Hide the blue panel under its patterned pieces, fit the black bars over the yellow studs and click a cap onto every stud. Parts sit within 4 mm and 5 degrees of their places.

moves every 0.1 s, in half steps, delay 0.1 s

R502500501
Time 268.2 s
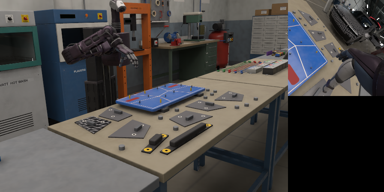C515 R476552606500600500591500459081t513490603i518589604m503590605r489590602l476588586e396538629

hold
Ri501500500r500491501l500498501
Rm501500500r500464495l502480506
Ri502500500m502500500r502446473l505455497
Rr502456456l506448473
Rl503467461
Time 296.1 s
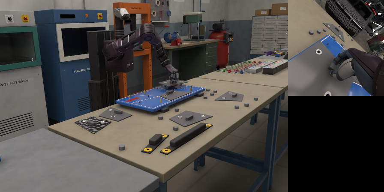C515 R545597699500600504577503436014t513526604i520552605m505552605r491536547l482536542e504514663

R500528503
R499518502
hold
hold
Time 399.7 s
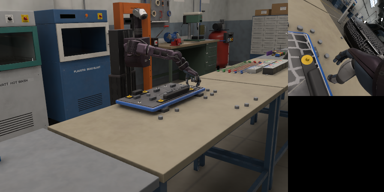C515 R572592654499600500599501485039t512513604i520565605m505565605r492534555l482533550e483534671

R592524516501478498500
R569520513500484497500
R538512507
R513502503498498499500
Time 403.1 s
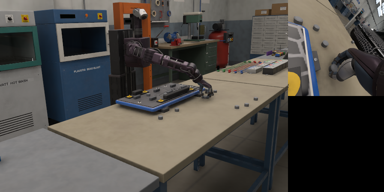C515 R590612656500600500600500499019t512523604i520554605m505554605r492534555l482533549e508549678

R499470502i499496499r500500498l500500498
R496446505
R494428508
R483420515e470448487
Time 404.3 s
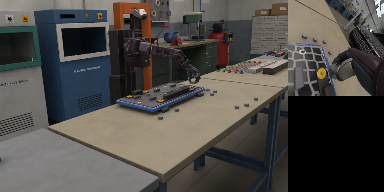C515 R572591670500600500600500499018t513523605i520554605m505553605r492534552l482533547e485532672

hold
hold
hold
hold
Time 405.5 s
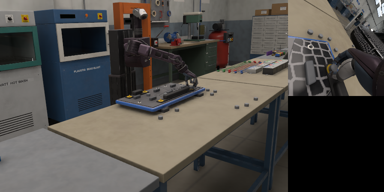C515 R570600672500600500600500499018t513523605i520554605m505553605r492534552l482533547e484535671

hold
Rt500504500i500497500
Rt500501500i500499500m500499500
Rt500499500i500501500m500501500
Rt500497500i500503500m500503500
Rt500495500i500505500m500505500
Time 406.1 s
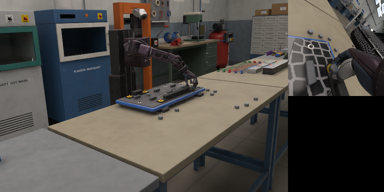C515 R570599672500600500600500499020t513522605i520554606m505554605r492534552l482533547e484535671

hold
Rt500498500i500504500m500504500r500500501l500500501
Rr500500502
Rt500501500
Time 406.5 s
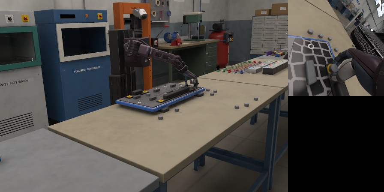C515 R570600672500600500600500499030t513518605i520560606m505560605r492533554l482533548e484535671

Rr500500502l500500501
R499496502l500500501
R498480503l500500501
R499466504t500507499i500493499m500495500l501500502
R499470504
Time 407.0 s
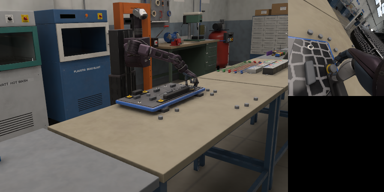C515 R570597672500600500600500499029t513519605i520560606m505560605r492533555l482533549e483534671

R500482503i500494500m500495500
Rt500504500i500495500m500495500
R500496503i500496500m500495500
R500500503t500503500i500494500m500495500
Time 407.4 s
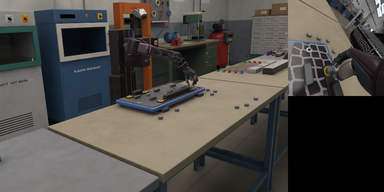C515 R570594672500600500600500499013t513526604i520551605m505552605r492533555l482533550e482533671

Rt500504500i500495500m500495500
R500502503t500504500i499495500m500495500
R500504503t500504500i499494500m500495500
R499508502t500504500m500495500
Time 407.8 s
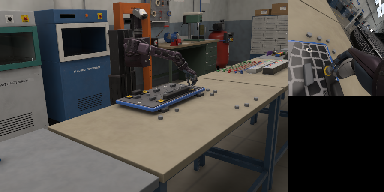C515 R570595672500600500600500499004t513530604i520546606m505547605r492533555l482533550e483533671

R499510502t500504500m500495500
R499512502t500504500
R498518503t500504500
R498526503t501514495i498493497m500494497l500500499
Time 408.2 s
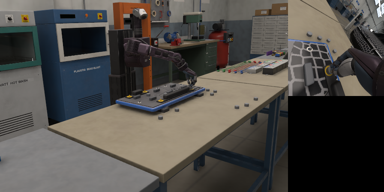C515 R570596672500600500600500499000t513533605i520542606m505542605r492533555l482533550e483534671

R499530502t504528486i496486494m499488493r500500498l500500498
R500530500t506536477i495482490m498484488
R504530498t506535477m498484489r500500497l501500498
Rt505529483i495488493m499488492l501500498
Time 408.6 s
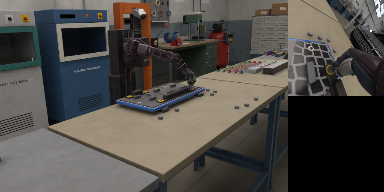C515 R569596673501600500600499499000t512537603i519537604m505538603r492533553l482533548e483534671

Rt506533478i495487492m498486490r500500498
Rr500500498l500500498
R507520498r500500498l500500498
R507506498r500500498l500500498
R510490500t505529482i496491494m499490492l500500499
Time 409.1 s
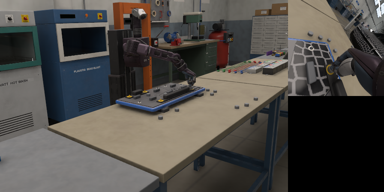C515 R569596673500600500600500499000t512537603i519537603m505538603r492533551l483533546e483534671

R515476504t502510494i500504500m500504499r500500501l500500501e503484502
R523468513t501485501i502520502m501519502r500501505l500500504
R538470522t500473503i501525502m500522502
R564478532t500474503i500519501l500500503
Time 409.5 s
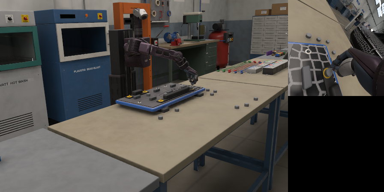C515 R572593673500600500600500499000t513539601i521544605m505545604r492533551l482533546e485532672

R588488540i499512500m500511501
R602496549m500505500r500500501l500500501
R604502548e601498543
R602510549
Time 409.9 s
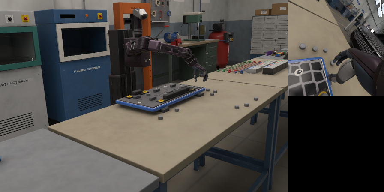C515 R588590680499600500600501499038t513514604i520565606m505564606r492534555l482533549e501530676

R600520547
R586530542
R567532532
R541522519
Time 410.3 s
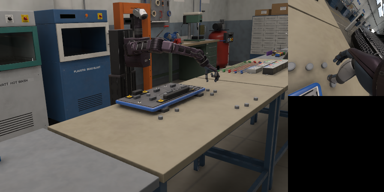C515 R610595690499600500600501499040t513513604i520565605m505565605r492534555l482533550e524536689

R515510509
hold
hold
hold
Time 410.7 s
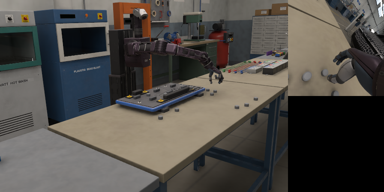C515 R614597691500600500600500499040t513513604i520565605m505565605r492534555l482533550e526538691

R500516503t500502500i500499500
R500536503t500505500i500498500m500498500r499500499l500500499
R500554503t500501500i500499500m501500500r499500500l500500501
R500558500t500504500i500498500m500498500r500500499l500500499
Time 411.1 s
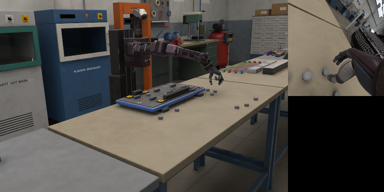C515 R614600691500600500600500499037t513515604i520565605m505565605r492534555l482533550e526540691

R499548502t499500500m500499500r500500501l500500501
R499534502498500499500e504516505
R499518502t500499500e505508504
Re503500502
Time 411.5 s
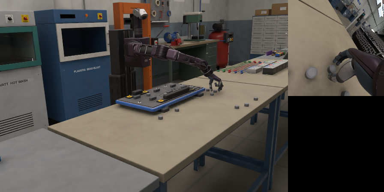C515 R614610691500600500600500499034t512517604i520563606m505563605r492534555l482533550e527546692

hold
R499498504t500505500i500494500m500495500
hold
Ri500494500m500495500
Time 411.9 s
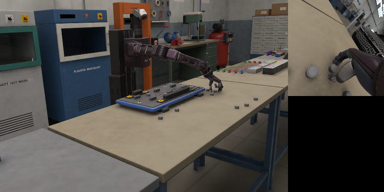C515 R614612691500600500600500499030t513518605i520560606m505561605r491534556l482533550e528546692

Rt500504500i500494500m500495500
Rt500504500i500494500m500495500
Rt500504500i500494500m500495500
Rt500499500i500499500m500495500
